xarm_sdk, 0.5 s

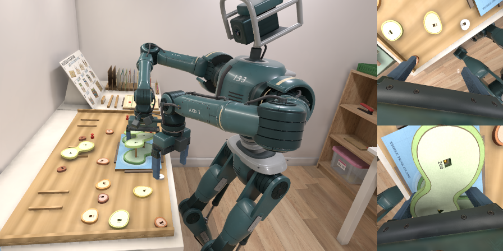R 394 -147 49, 0 0 -100, 95 -33 0, 100. L 382 149 133, 0 1 -100, -90 -43 0, 104. Base. Camera 618 745 574, -39 -82 -42, -92 39 9
right.set_servo_cartesian([393.8, -147.2, 49.3, 179.9, 0.2, 71.0])
right.set_gripper_position(774)
left.set_servo_cartesian([382.5, 148.8, 133.3, -179.8, 0.2, -64.5])
left.set_gripper_position(802)
base.move(0.0, 0.0, 0.0)

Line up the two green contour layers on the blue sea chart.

right.set_servo_cartesian([380.7, -154.5, 40.0, 179.5, 1.2, 71.5])
right.set_gripper_position(834)
left.set_servo_cartesian([382.4, 148.6, 133.1, -179.7, 0.2, -64.5])
